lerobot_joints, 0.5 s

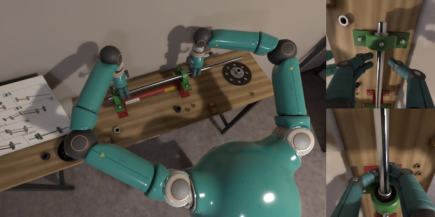R joints 141 49 -95 82 -65 86 60, 560 -57 89, 0 2 -100, -100 1 0, 0, tips 0 1 141, 12 3 144, -12 3 144. L joints 135 80 -87 88 -71 98 38, 553 295 124, 0 -1 -100, 100 0 0, 32, tips 0 25 145, 12 -24 147, -12 -24 147. Torso joints 333. Base. Camera 101 279 841, 39 -16 -91, -35 -94 1
{"right_j1.pos": 141.4, "right_j2.pos": 48.9, "right_j3.pos": -94.6, "right_j4.pos": 81.5, "right_j5.pos": -64.7, "right_j6.pos": 85.8, "right_j7.pos": 60.0, "right_grip.pos": 0, "right_thumb_x.pos": 0.0, "right_thumb_y.pos": 0.8, "right_thumb_z.pos": 141.3, "right_index_x.pos": 11.5, "right_index_y.pos": 2.8, "right_index_z.pos": 144.0, "right_middle_x.pos": -11.5, "right_middle_y.pos": 2.8, "right_middle_z.pos": 144.4, "left_j1.pos": 134.9, "left_j2.pos": 79.8, "left_j3.pos": -86.6, "left_j4.pos": 88.3, "left_j5.pos": -70.9, "left_j6.pos": 97.8, "left_j7.pos": 38.4, "left_grip.pos": 26, "left_thumb_x.pos": 0.0, "left_thumb_y.pos": 25.2, "left_thumb_z.pos": 145.2, "left_index_x.pos": 11.5, "left_index_y.pos": -24.3, "left_index_z.pos": 146.6, "left_middle_x.pos": -11.5, "left_middle_y.pos": -24.5, "left_middle_z.pos": 146.7, "t1.pos": 332.5, "forward.pos": 0.0, "left.pos": 0.0, "turn_left.pos": 0.0}

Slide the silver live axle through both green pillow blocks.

{"right_j1.pos": 141.6, "right_j2.pos": 49.0, "right_j3.pos": -94.5, "right_j4.pos": 81.3, "right_j5.pos": -64.4, "right_j6.pos": 86.2, "right_j7.pos": 60.0, "right_grip.pos": 0, "right_thumb_x.pos": 0.0, "right_thumb_y.pos": 21.8, "right_thumb_z.pos": 126.3, "right_index_x.pos": 11.5, "right_index_y.pos": -15.1, "right_index_z.pos": 133.2, "right_middle_x.pos": -11.5, "right_middle_y.pos": -16.8, "right_middle_z.pos": 133.3, "left_j1.pos": 139.1, "left_j2.pos": 79.9, "left_j3.pos": -84.3, "left_j4.pos": 81.1, "left_j5.pos": -70.6, "left_j6.pos": 106.0, "left_j7.pos": 33.5, "left_grip.pos": 32, "left_thumb_x.pos": 0.0, "left_thumb_y.pos": 29.0, "left_thumb_z.pos": 145.2, "left_index_x.pos": 11.5, "left_index_y.pos": -27.9, "left_index_z.pos": 146.5, "left_middle_x.pos": -11.5, "left_middle_y.pos": -28.2, "left_middle_z.pos": 146.7, "t1.pos": 332.8, "forward.pos": 0.0, "left.pos": -0.1, "turn_left.pos": 0.0}
